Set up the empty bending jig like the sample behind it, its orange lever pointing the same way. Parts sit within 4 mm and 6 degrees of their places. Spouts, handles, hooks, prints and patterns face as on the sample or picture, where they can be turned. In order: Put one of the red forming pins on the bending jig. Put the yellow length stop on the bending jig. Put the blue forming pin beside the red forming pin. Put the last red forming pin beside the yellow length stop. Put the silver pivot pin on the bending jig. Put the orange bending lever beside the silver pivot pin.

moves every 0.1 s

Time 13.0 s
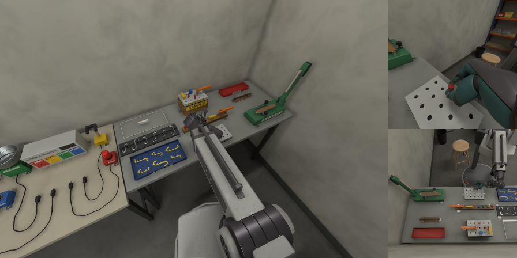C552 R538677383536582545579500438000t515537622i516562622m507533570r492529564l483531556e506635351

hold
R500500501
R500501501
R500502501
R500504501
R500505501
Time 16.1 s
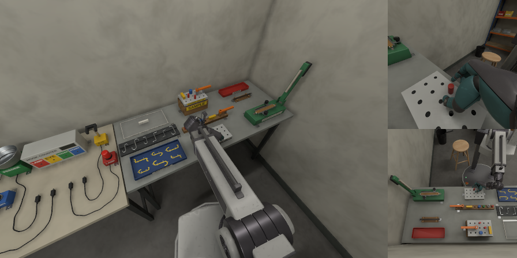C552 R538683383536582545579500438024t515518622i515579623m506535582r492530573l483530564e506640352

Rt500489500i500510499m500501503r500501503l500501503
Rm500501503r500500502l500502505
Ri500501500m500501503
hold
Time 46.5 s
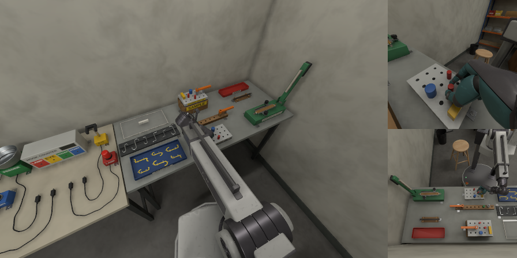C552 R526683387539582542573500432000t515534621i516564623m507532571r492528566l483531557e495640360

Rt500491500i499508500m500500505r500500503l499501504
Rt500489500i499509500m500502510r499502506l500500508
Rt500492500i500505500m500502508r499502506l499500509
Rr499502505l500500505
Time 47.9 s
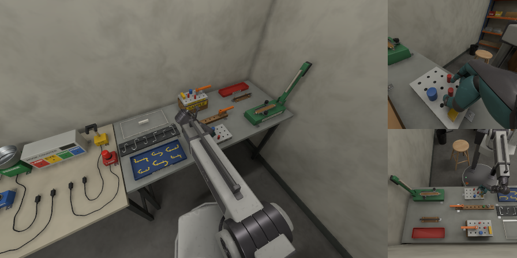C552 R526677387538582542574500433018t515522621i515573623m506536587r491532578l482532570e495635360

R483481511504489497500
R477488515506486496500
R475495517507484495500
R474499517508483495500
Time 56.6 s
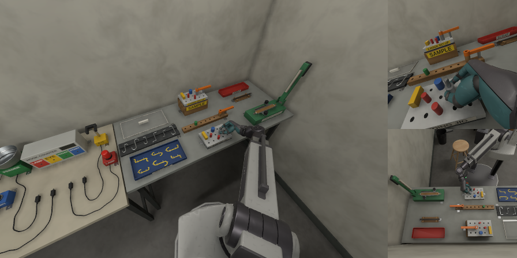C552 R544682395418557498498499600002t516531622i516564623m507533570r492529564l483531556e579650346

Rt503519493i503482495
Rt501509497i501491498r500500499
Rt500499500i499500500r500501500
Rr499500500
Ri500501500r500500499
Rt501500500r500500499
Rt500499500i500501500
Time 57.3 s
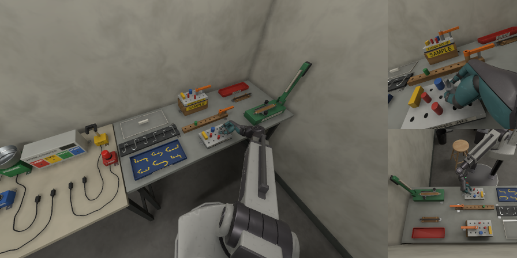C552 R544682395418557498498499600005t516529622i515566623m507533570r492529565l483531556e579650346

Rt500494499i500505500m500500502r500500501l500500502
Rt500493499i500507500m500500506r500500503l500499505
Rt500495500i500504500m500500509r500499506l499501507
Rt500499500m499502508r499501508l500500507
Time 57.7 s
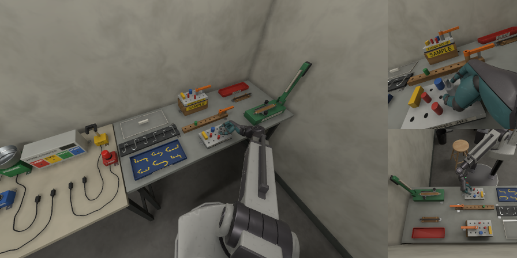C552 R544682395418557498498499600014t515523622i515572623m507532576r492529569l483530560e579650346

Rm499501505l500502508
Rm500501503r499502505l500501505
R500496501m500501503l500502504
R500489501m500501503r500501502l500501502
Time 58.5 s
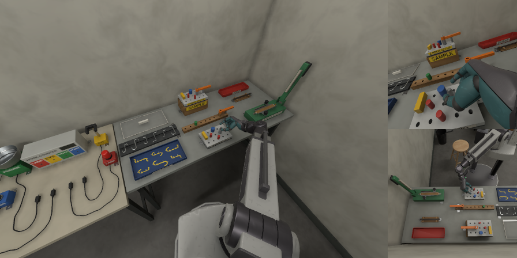C552 R545673397419559497495500600015t516523622i515572623m507535585r491531578l482532569e580641348

R509481532501492492500m500501502
R511486540501490490500
R513490546502489489500
R514494549503488488500
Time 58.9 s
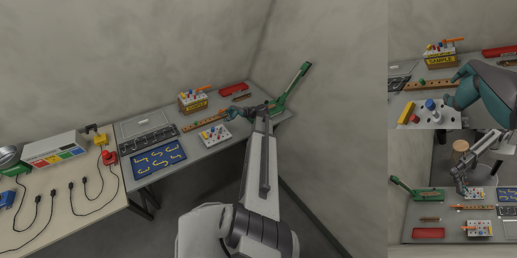C552 R549667412429569487481500598016t516523622i515572623m507536587r492531578l482532570e584632368

R513498550504487488500
R513501549504487488500
R512504545504489489500
R511507539504490490500
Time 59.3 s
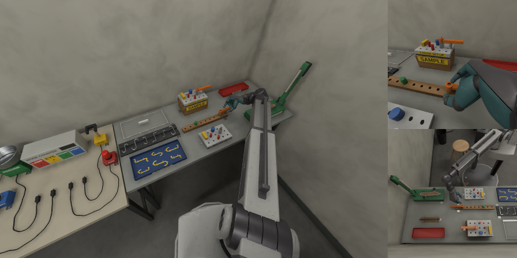C552 R555667432445581479464499593016t516523622i515572623m507536587r491531578l482532570e588628393

R508511531503492492500
R506514523503494494500
R504517514
R502519506501499499500
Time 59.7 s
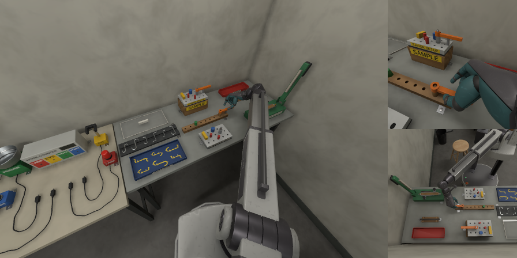C552 R558673442455586478455500589016t516523622i515572623m507536587r492531578l482532570e589630405

R501518501
R500516500
R500511500
hold
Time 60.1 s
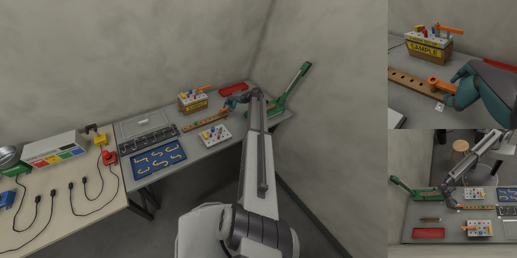C552 R559679442455586478455499589016t516523622i515572623m507536587r492531578l482532570e589636406

hold
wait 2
Rt500501500i500501500
Rt500504500i500498500
hold
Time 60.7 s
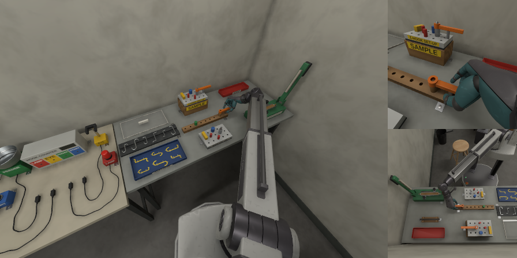C552 R559679442455586478455499589014t516525622i515572623m507536587r492531578l482532570e589636406

Rt499504500
Rt499503500i499497500
Rt500503500i500498500
Rt500503500i500497500
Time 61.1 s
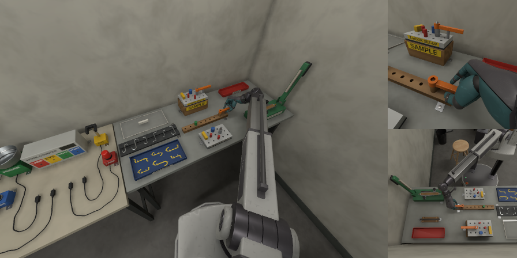C552 R559679442455586478455499589008t515529622i515568623m507536587r492531578l482532570e589636406

Rt500503501i500496500
Rt500503500
Rt500504500i501496499
Rt500505500i501495500
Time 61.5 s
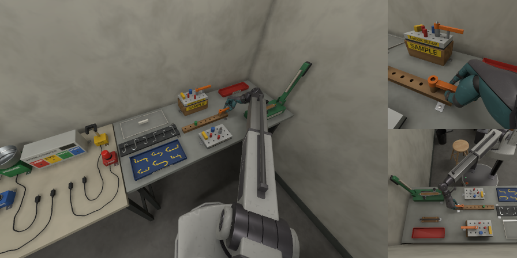C552 R559679442455586478455499589002t515533622i515564622m507536587r492531578l482532570e589636406

Ri500499500
Rt500501499i499504500
Rt500505497i500498499m500500498r500500498l501500499
Rt501510495i501491498m500498496r500499496l501499496
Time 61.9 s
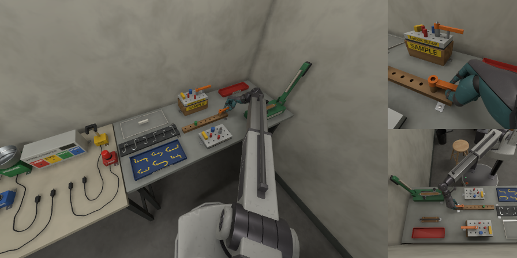C552 R559679442455586478455499589000t515536621i515565623m507536586r492531578l482532570e589636406

Rt501515495i502486497m500498496l502499496
Rt501513496m500498496r500499496l502499496
Rm500498496r500499496l501500496
R500499500m500498496r500499496l501499496
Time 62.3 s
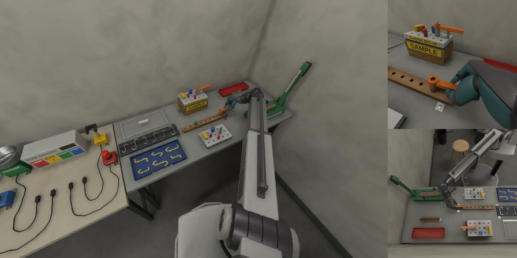C552 R559679442455586478455499589000t515538621i516564622m507534581r492530573l483531564e589636406

R500493501i502487497m500499496r500499496l501499496
R500487500t502512495m500499496r500499496l501500496
R500481497m500499496r500499496
R499478492m500499496r500499496l500500498
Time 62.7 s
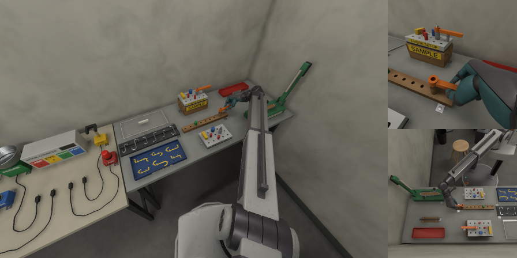C552 R558675441455586478455499589000t515538621i516564622m507532577r492529569l484531559e589632405

R498478483m500499496r500500496l500500498
R498482472501501500500
R497488461m500500497r500500497
R496492454500501501500
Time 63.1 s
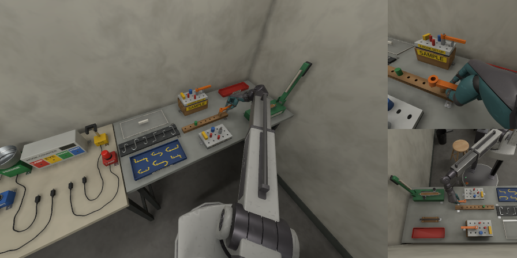C552 R557667431455587479456498590000t515538621i516564622m507532573r492528565l483531557e588626393

R495496449500501501500
R495500448m500501498r500501498
R495503451500501501500
R496506457
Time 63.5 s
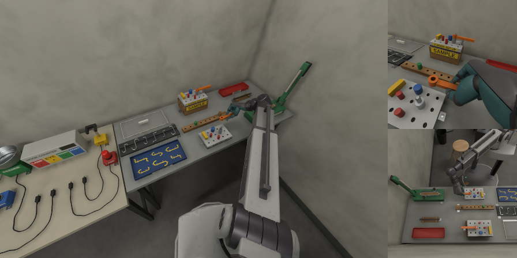C552 R555667410454586481458497591000t515538621i516564622m507533570r492529564l483531556e585626372

R497509470
R498511484
R500508495
R501503500500500500500
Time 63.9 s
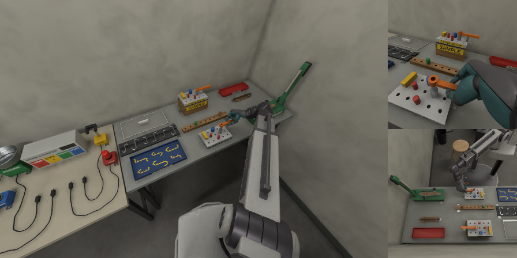C552 R554671401453586481458497591000t515538621i516564622m507533570r492529564l483531556e584629363

hold
hold
R500499500500500499500
R500499499501500497500
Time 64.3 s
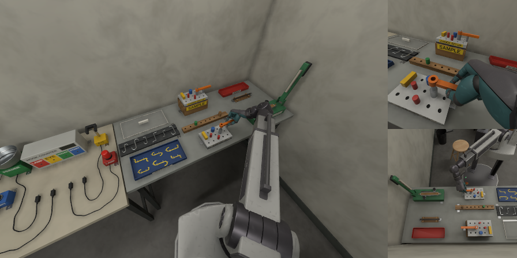C552 R555671401454587481458497591000t515538621i516564622m507533570r492529564l483531556e584628363

R501499498502500496500
R501501499
R500503500
R500504501
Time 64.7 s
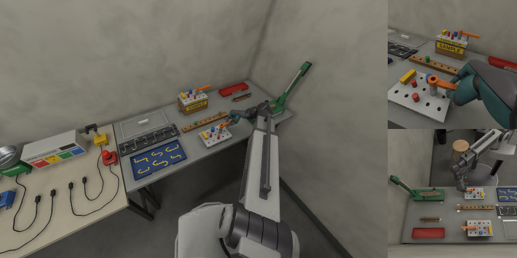C552 R555671400457588483458497591000t515538621i516564622m507533570r492529564l483531556e583628361

R500504501
R500504501
R500503500
R500504500
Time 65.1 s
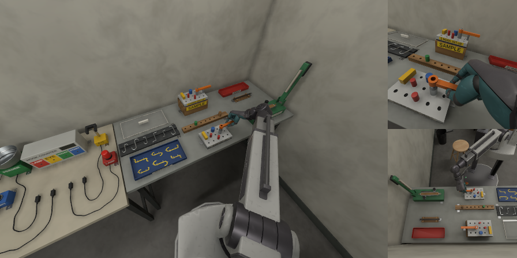C552 R555673400456588483458497591000t515538621i516564622m507533570r492529564l483531556e582629361

R500505501
R500505501
R500505500
R500505500
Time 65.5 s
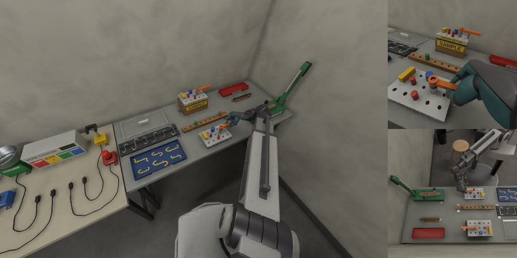C552 R555675400457588483458497591000t515538621i516564622m507533570r492529564l483531556e582631361

R501505501
R501505501
R500505501
R500504501
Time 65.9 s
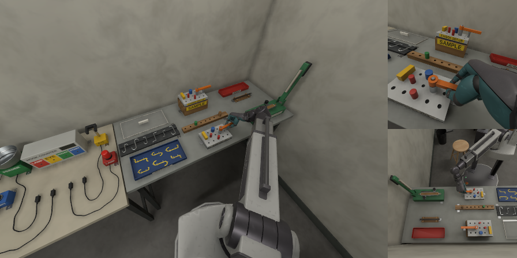C552 R555677400456588483458497591000t515538621i516564622m507533570r492529564l483531556e583633362

R500504500500500499500
hold
hold
R500500501t502512496
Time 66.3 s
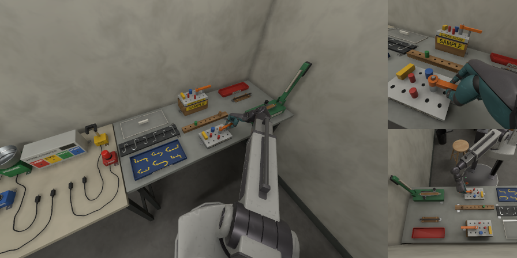C552 R555678400457589483458497591000t515538621i516564622m507533570r492529564l483531556e582634361

Rt501506498i501494499r500500499
Rt500500499i500501500r500500501
Rt500499500r499500500
Ri500501500r500500499
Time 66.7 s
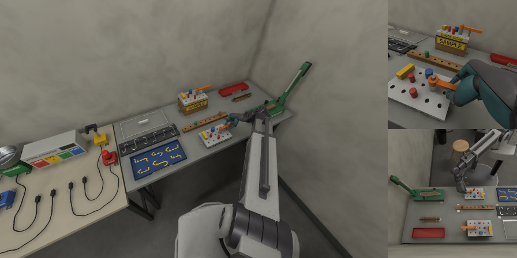C552 R555678400457589483458497591000t515536621i516565623m507533570r492529565l483531556e582634362

Rt500499500i500501500r500500499
Ri499502500
Rt500494500i499505500m500500502r500500501l500500501
Rt500489500i500508500m500500506r499501507l500500502
Rt500487500i500510500m500500509r499501506l499501507
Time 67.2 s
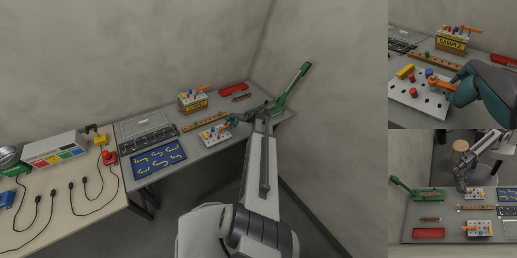C552 R555678400457589483458497591006t515530621i515570623m507533573r492529567l483531557e582633362

Rt500487501i500511500m500502507r499502509l500500509
Rt500488501i500511500m500501505r500501507l500501509
Rt500488500i500511499m500501503r500501503l500500505
Rt500487500i500511499m500501503r500501502
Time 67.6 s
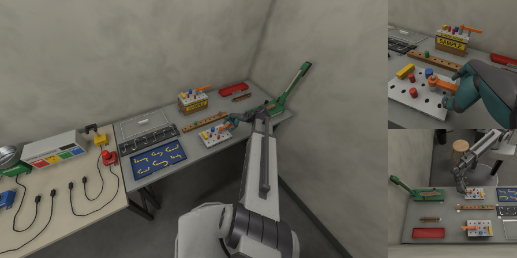C552 R555678400457589483458497591030t515514622i515584623m507534581r492531577l483531567e582633362

Rt500488499i500510498m499502506l500501502
Rt500489500i500510498l500501502
Rt500489500i500510498l500501502
Rt500489500i500509497m500501501l500501502
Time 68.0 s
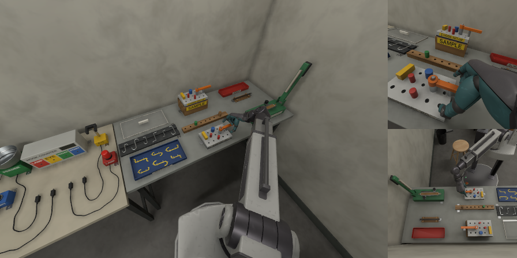C552 R555678400457589483458497591052t515499622i515597620m506536586r491532578l482532569e582633362

Rt500491500
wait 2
Rl500500501
hold
R500496501
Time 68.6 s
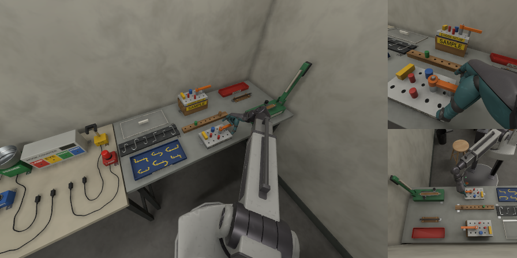C552 R555678400457589483458497591064t515490622i515603619m506536587r491532578l482532570e582633362

R500489501
R500478500500501501500
R501468499500502501500
R501464497499506502500
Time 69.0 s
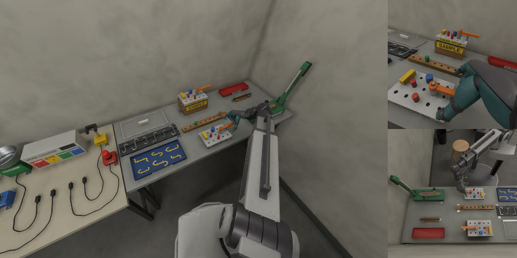C552 R555670400456588484459497591064t515490622i515603619m506536587r491532578l482532570e582627361

R501464496497511504500
R500468494497515506500
R501473493497517507500
R501477492498517507500
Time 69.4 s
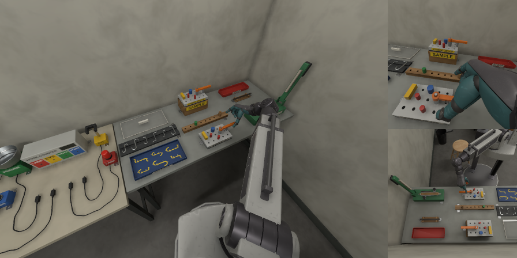C552 R555656398448585490478498598065t515490622i515603619m506536587r491532578l482532570e581617353

R501478493498517507500
R500482494499514506500
R500487496499510504500
R500493498500506503500
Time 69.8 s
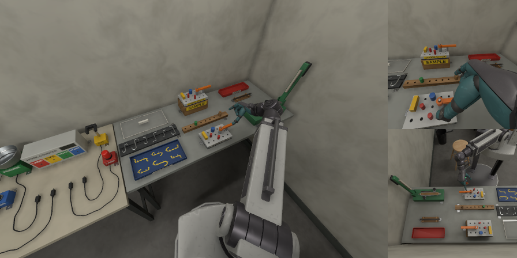C552 R555648395440580500498499600065t515490622i515603619m506536587r491532578l482532570e579613345

hold
hold
hold
hold
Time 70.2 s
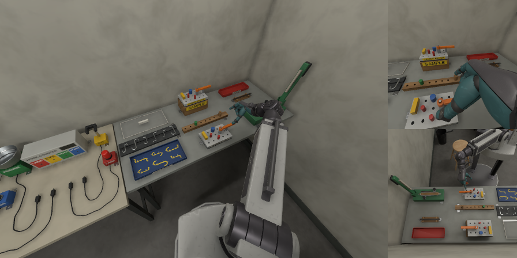C552 R555647395439579501501499600065t515490622i515603619m506536587r491532578l482532570e579613343

hold
hold
hold
hold
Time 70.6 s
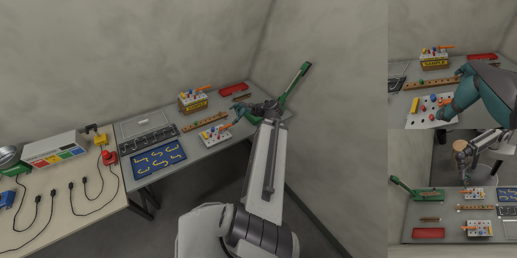C552 R555647395439579501500499600065t515490622i515603619m506536587r491532578l482532570e579613343

hold
hold
hold
hold
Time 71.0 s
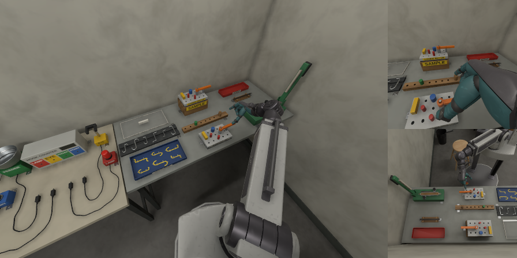C552 R555647395439579501500499600065t515490622i515603619m506536587r491532578l482532570e579613343

done
